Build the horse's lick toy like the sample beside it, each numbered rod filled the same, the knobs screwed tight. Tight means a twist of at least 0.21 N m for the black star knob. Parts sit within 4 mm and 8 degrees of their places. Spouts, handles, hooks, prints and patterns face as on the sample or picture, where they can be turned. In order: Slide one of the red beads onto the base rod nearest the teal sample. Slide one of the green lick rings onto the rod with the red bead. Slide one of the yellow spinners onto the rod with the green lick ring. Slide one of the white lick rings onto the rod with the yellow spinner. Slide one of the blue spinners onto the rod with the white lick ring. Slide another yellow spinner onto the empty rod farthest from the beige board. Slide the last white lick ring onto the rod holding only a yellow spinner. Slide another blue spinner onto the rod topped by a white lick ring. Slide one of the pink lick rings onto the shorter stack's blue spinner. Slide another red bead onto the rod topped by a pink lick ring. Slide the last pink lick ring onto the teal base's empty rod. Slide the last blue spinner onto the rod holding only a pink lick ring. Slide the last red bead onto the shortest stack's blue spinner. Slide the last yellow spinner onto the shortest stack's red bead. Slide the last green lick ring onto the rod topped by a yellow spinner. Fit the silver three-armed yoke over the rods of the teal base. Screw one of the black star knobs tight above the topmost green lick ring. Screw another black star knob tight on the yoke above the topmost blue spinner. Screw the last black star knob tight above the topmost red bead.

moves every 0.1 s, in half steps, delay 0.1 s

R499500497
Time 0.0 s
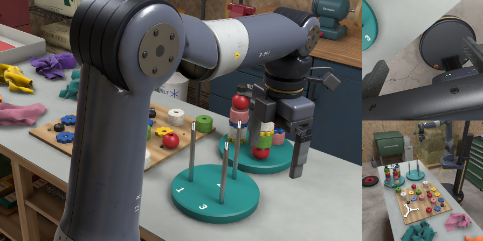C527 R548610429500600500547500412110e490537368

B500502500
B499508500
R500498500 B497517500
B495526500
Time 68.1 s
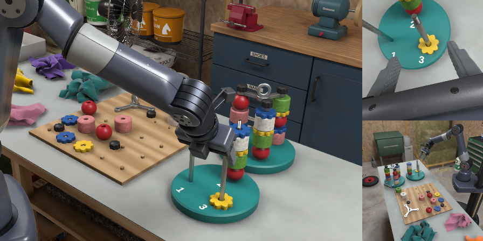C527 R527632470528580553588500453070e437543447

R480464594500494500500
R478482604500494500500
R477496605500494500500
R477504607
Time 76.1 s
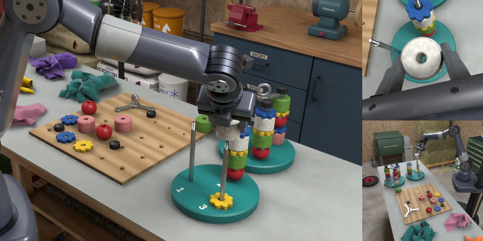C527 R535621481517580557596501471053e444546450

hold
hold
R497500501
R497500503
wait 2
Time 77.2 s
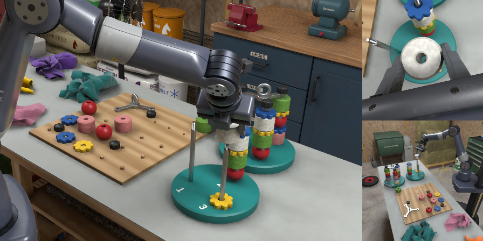C527 R534624482518580557596500471053e445547450

R498542499
R498548499
R498564499
R498582499
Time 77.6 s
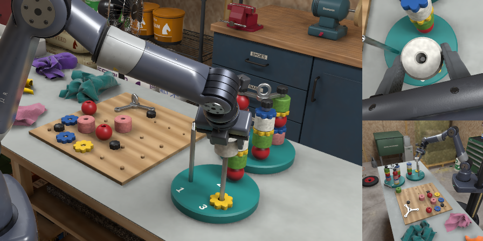C527 R534634482518580557595500470053e448549450

R498590499
R498592499
R498582499
R496570498
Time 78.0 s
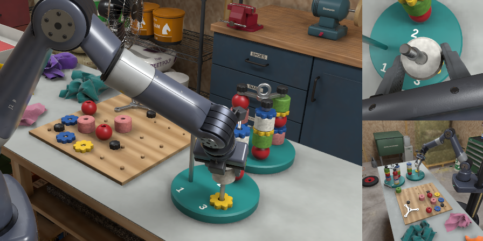C527 R534653482518580558595500470053e456555449

R498550499
R498530499500500500517
R498512499
hold
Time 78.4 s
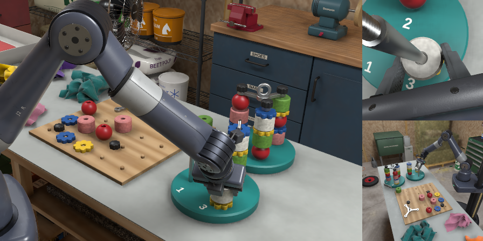C527 R534665482518580557595500470054e462560449

hold
hold
hold
R494484489
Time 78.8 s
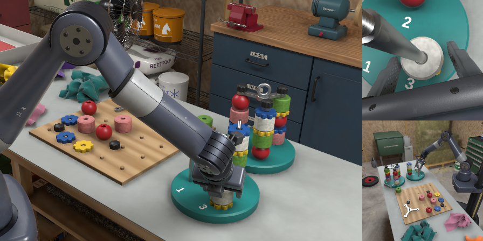C527 R534665482518580557595500470070e462560449

R489466476
R478442465500498500500
R464428461500496500500
R447432477500494500500
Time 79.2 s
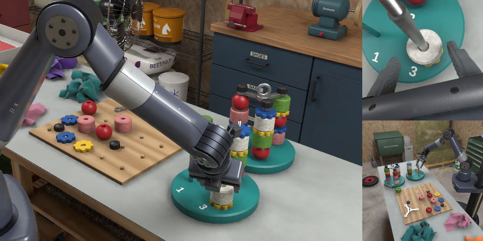C527 R530654475517580558596500472070e454553446

R431450504499490502500
R418474535499486502500
R413494557500484500500
R411506567500482500500
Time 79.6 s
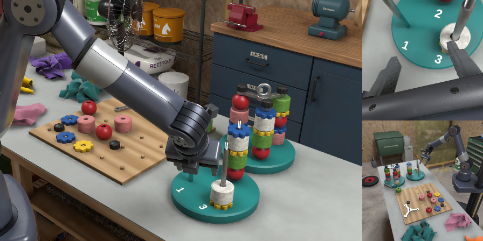C527 R515648479512580559598500479070e444547448

R411510567500482500500
R413510568500484500500
R413510568500484500500
R415512568502484501500
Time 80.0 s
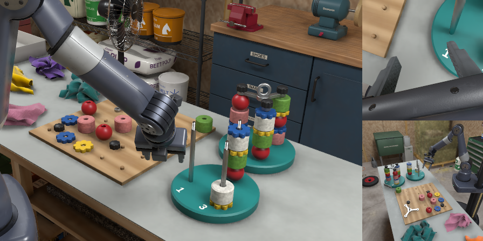C527 R496650494505580559600500491070e435542453

R413512568502484501500
R416510566500484500500
R414510566500482500500
R413510568501482503500
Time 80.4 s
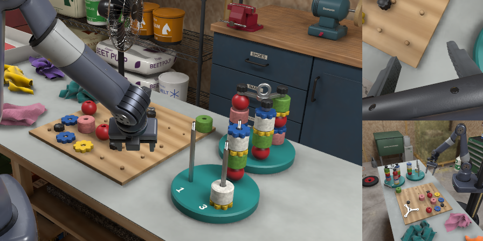C527 R477652509498580560600500504070e428539458

R416510566502484501500
R416512566500484500500
R416510566500484500500
R413510568502484501500
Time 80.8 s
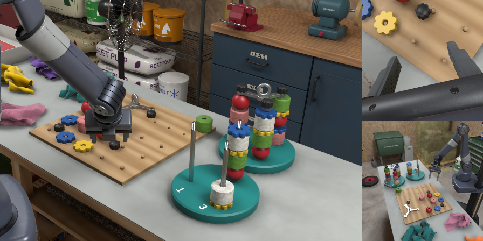C527 R458655523490581559599500516070e422538464

R416510566502484501500
R416510566500484500500
R416510565500484500500
R420510562501484503500
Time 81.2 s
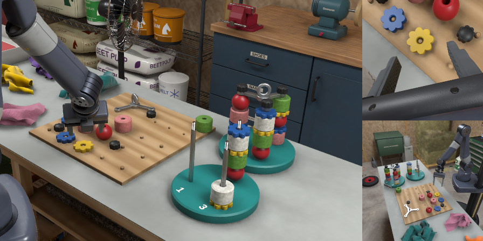C527 R439658538484581557596499528070e418538470

R431508556501486503500
R451504540502490501500
R470502524502494501500
R486500512
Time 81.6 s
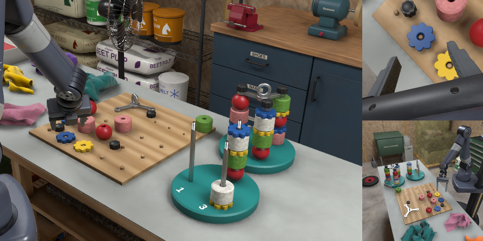C527 R426659548478580555593500537070e415540478

hold
hold
hold
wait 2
R503500497
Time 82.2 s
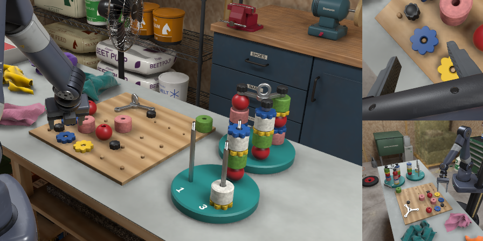C527 R425660549478580555593500537070e415540479

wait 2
R501498498
hold
R501500498
R498510506
R495522513500498500500
